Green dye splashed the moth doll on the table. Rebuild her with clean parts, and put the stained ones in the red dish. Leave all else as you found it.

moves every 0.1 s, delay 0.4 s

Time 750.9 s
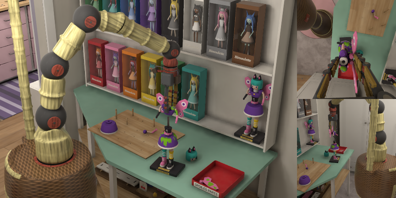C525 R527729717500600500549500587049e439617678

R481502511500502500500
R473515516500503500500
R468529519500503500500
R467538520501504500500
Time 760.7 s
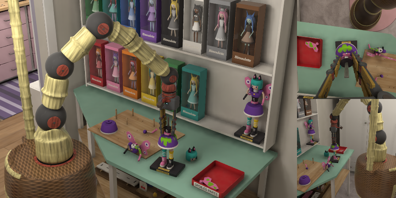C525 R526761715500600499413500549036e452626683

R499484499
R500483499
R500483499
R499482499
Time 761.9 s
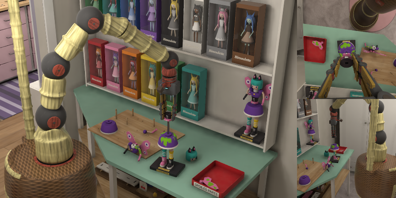C525 R526740715500600499413500549036e443619679

hold
hold
R499501498
hold
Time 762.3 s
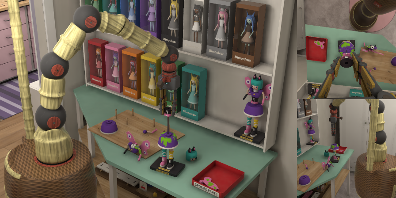C525 R526735715500600499413500549036e441617678

hold
hold
R499501499
hold
hold
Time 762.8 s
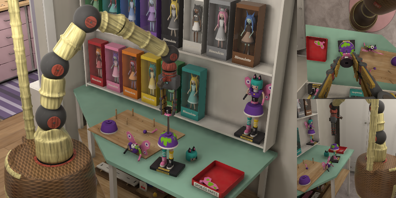C525 R526735715500600499413500549036e441617678

hold
R499499500
R501498502
R505505509
R509515516
R513527524
R516535529
R517541530
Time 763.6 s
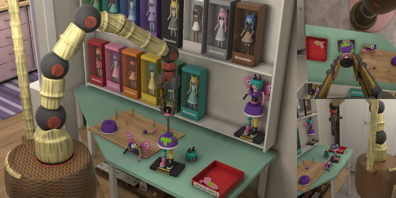C525 R526735716500600500413500549036e442618679

R516543529
R514545527
R514546526
R514548525
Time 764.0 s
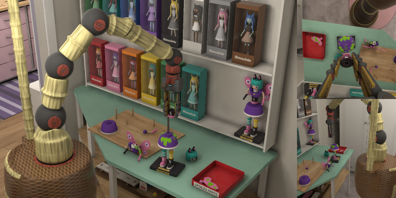C525 R533749728499600499413500549036e453626688

R513548523
R512550521
R512550521
R511550520
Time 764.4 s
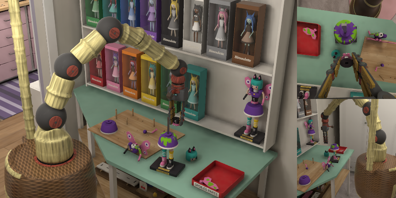C525 R539767739499600499413500549036e465638697

R510549518
R507544513
R505538508
R503532504
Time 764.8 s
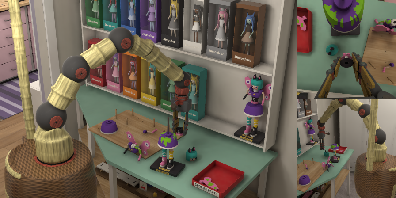C525 R544785747499600499413500549036e474653706

R502528502
R500522501
R500516500
R500511499
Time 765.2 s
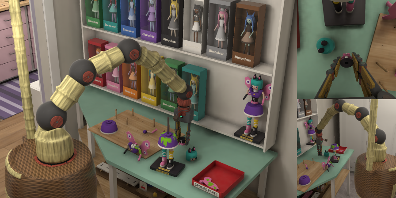C525 R547803753499600499413500549036e480666711

R500508498500500500516
hold
hold
R499502499
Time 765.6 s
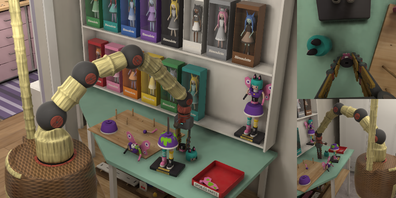C525 R547810754500600499413500549036e482671713

hold
hold
hold
hold
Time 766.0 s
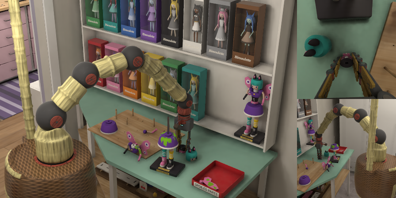C525 R547811753500600499413500549040e482671713

hold
hold
R500494499
R500486498
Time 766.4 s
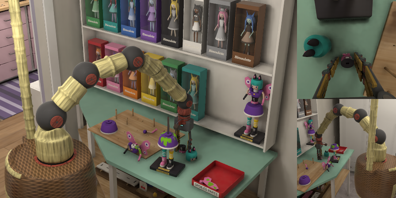C525 R547812753500600499413500549052e482672713

R500476498
R498472496500500500496
R496467492
R492465486
R488460479
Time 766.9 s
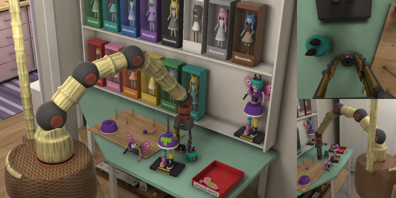C525 R547807753500600499413500549052e481668712

R485455473500500500500
R484452470
R483452469
R483453469
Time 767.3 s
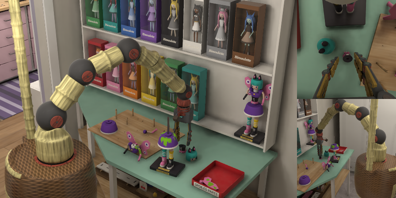C525 R544792749500600500413501549048e475656707

R484453470
R484453470
R484453470
R483453469
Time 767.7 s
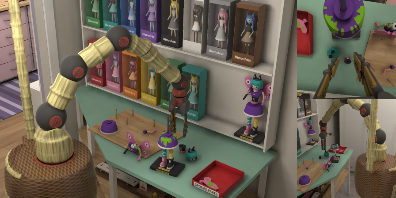C525 R538773737501600500413501549048e465639697

R484454470500500501500
R485458473
R488465477
R492476484
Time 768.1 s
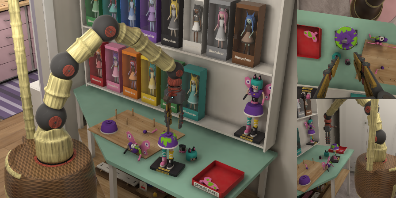C525 R532756726501600500413501549048e452626686

R495486490
R498494495
hold
hold
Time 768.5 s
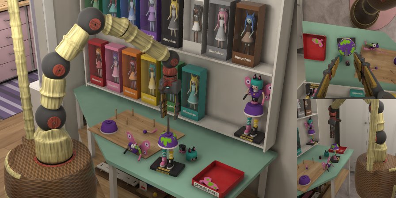C525 R526738716501600501413501549048e442619679

hold
hold
hold
R499506499
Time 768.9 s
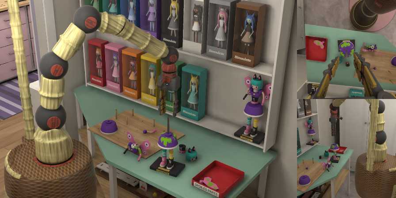C525 R526737715500600500413500549048e441618678

R499512499
R499521499500499500500
R499526499
R498530498
R499529498
R499529498
